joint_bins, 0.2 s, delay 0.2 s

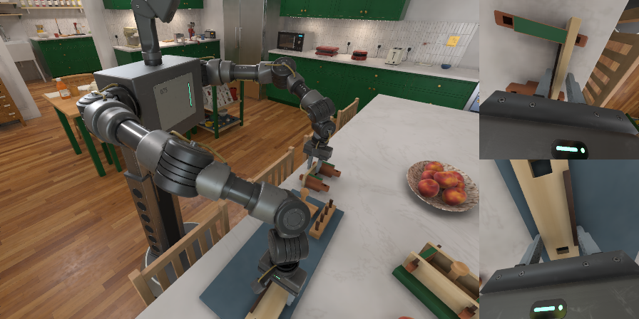R joints 91 19 -126 48 -63 24 -134, 663 -330 25, 0 0 -100, -98 21 0, 63. L joints 97 14 -127 61 -61 23 35, 650 241 55, 0 0 -100, -97 26 0, 28. Torso joints 831. Base. Camera 698 -657 667, -35 75 -56, 91 43 1

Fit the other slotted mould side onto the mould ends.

139 146 145 183 136 96 144 124 134 130 131 131 123 132 128 66 128 128 128 128
